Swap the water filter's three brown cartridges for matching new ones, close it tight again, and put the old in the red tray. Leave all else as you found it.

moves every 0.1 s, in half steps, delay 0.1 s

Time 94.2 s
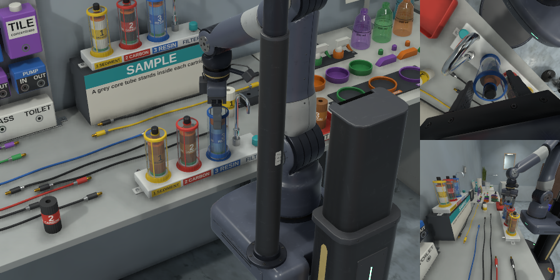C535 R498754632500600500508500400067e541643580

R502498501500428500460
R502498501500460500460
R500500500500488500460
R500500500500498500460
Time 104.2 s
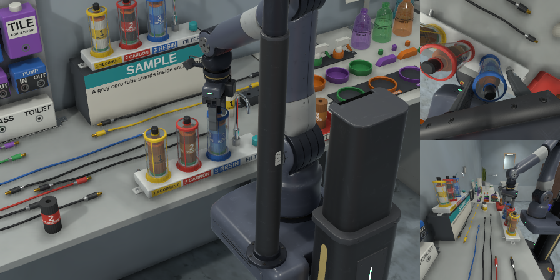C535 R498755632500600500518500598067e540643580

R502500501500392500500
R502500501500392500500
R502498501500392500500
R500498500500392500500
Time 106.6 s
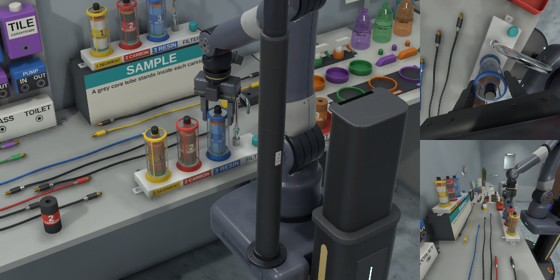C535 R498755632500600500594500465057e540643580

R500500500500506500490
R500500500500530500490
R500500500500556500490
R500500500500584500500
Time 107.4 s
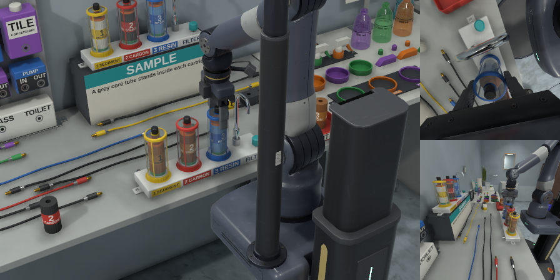C535 R498755632500600500529500404057e540643580

R499500502500612500500
R499500502500612500500
R499500502502612501500
R499500502502612501500
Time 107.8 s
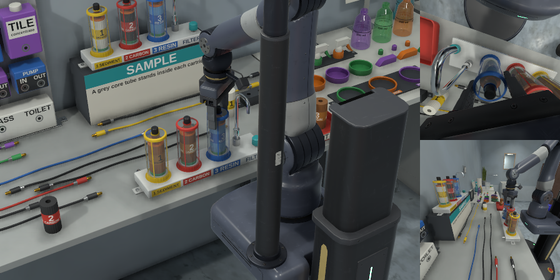C535 R498755632500600500448500415057e540643580

R499500502500612500500
R499500502502610501500
R499500502502612501500
R499500502500612500500
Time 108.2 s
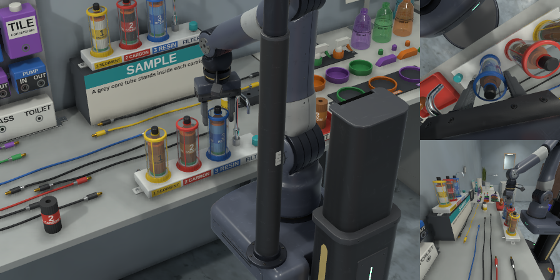C535 R498755632500600500401500483057e540643580

R501500503500610500500
R501500503500612500500
R501500503500612500500
R501500503500612500500
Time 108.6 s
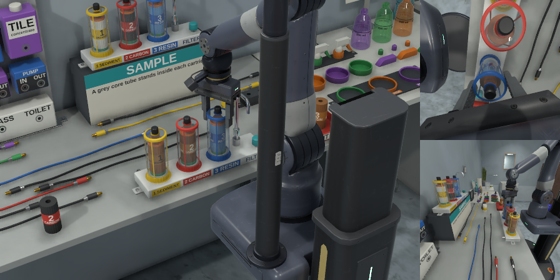C535 R498755632500600499422500563057e540643581

R501500503500608500500
R501500503500592500500
R502500501500572500500
R502500501500540500500
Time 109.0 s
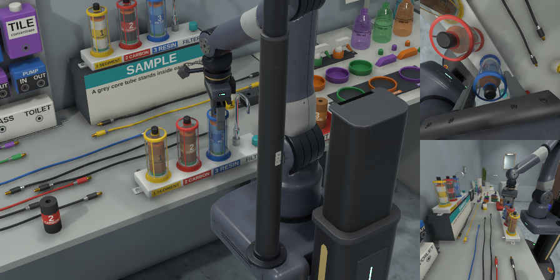C535 R498755632500600500485500599057e540643581

R502500501500514500500
hold
hold
R502500501500516500500
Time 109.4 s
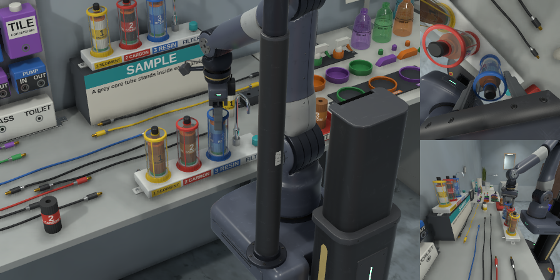C535 R498755632500600500497500600057e540643581

R502500501500532500500
R502500501500534500500
R502500501500530500500
R502500501500526500500
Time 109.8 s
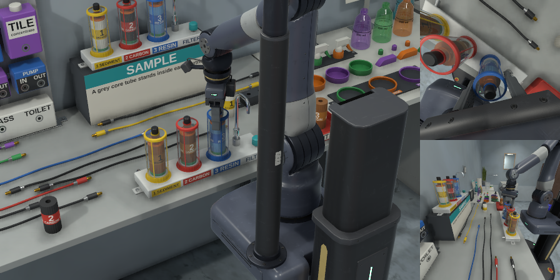C535 R498755632500600500516500599057e540643581

R502500501500520500500
R502500501500512500500
hold
hold
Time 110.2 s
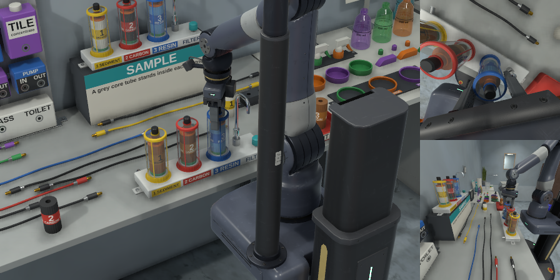C535 R498755632500600500524500597057e540643581

R500500500500508500517
hold
hold
hold
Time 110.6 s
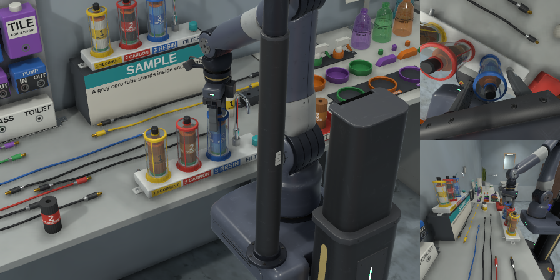C535 R498755632500600500527500596073e540643581

R502496501
R502484501
R502466501
R500438500
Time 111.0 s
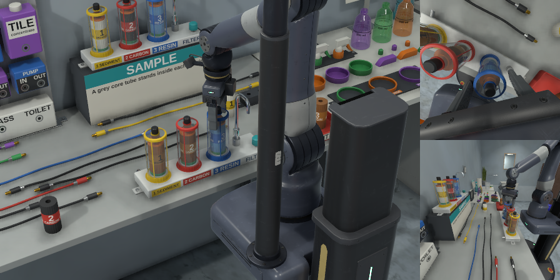C535 R498753632500600500528500596074e541643580

R495422497
R478438486500504500500
R456466475500506500500
R432488465500508500500
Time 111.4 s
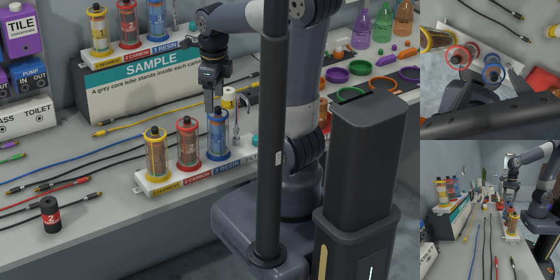C535 R495739630500600500530500595074e546643573

R420502458500510500500
R433506463500508500500
R458504476499506502500
R482502491
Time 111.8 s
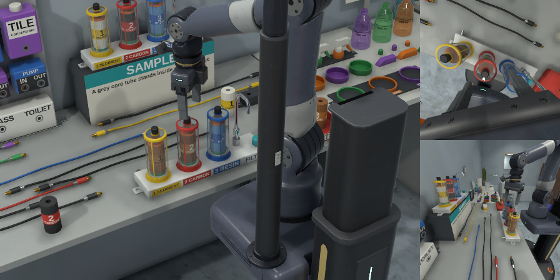C535 R480739622500600501535499594074e543643577

R495500497
hold
hold
R503514499
R503532499498500499500
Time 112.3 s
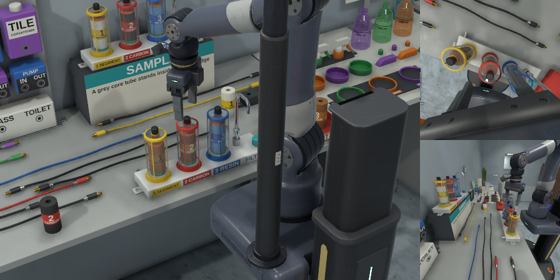C535 R478739621500600500536500593074e542642578

R503554499
R503566499
R501556498
R500536500
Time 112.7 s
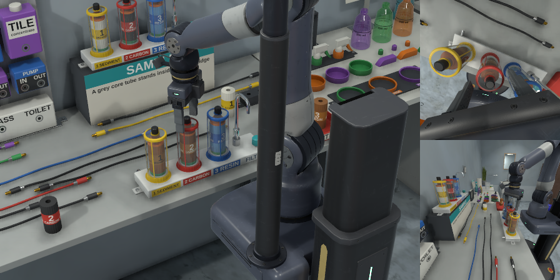C535 R479750620500600499536501593074e537643581

R502516501
hold
hold
R500500500500500500460
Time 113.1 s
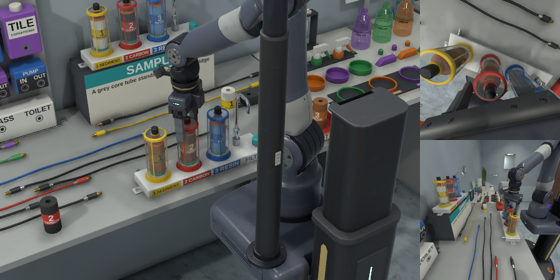C535 R479755620500600499536501593074e534643583

R500500500500500500460
R502500501500500500460
R502498501502500501460
R503500499500500500460
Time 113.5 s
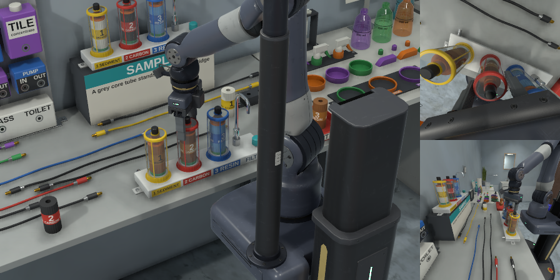C535 R478755620500600499536500593057e534643583

R503500499500500500490
R503500499500500500490
R503500499500500500490
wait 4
R500500500500470500500
R500498500500438500500
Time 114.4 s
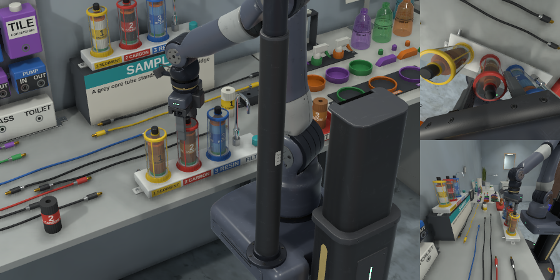C535 R478755620500600499536500593057e534643583

R502498501500410500500
R502498501500392500500
R502498501500384500500
R502498501500384500500
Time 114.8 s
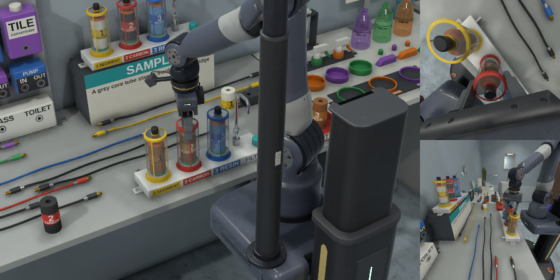C535 R478755620500600500475500597057e534643583

R502498501500384500500
R502498501500384500500
R502498501500382500500
R502498501500384500500
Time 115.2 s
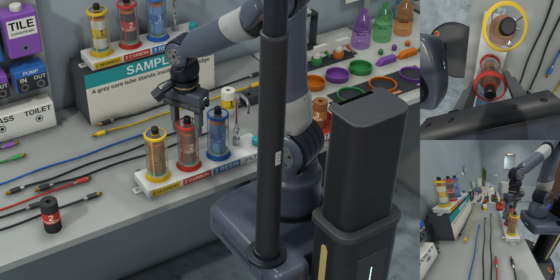C535 R479755620500600500409500542057e534643583

R502498501500384500500
R499498502500384500500
R499498502500382500500
R499498502500384500500
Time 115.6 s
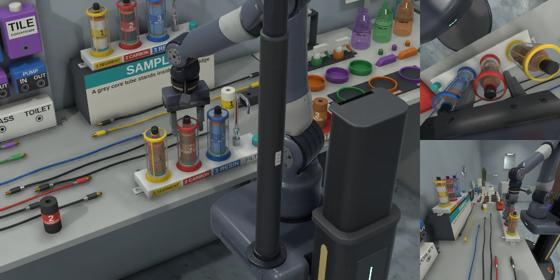C535 R479755620500600500410500456057e534643583

R499498502500384500500
R499498502500384500500
R500498500500386500500
R500498500500384500500
